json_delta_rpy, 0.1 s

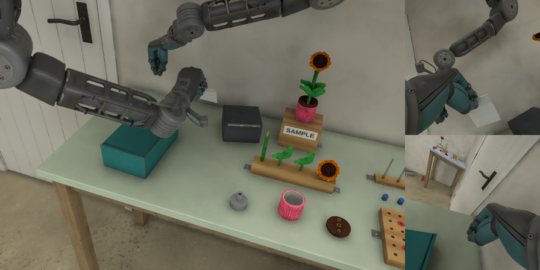R 406 -17 960, 5 4 -100, 86 50 6, 0, tips 15 43 124, 21 53 125, 4 50 125, -13 51 122. L 254 -116 979, 63 -53 -57, -54 24 -81, 0, tips 15 -38 124, 22 -47 125, 5 -50 125, -12 -48 120. Base. Camera -549 151 1452, 75 -26 -61, -29 -96 5

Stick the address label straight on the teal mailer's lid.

{"right": {"position": {"x": -7.7, "y": -4.8, "z": 0.1}, "rotation": {"roll": 0.0, "pitch": 0.0, "yaw": 0.3}}, "left": {"position": {"x": -2.5, "y": 17.9, "z": -1.9}, "rotation": {"roll": -1.2, "pitch": -1.2, "yaw": -0.8}}}
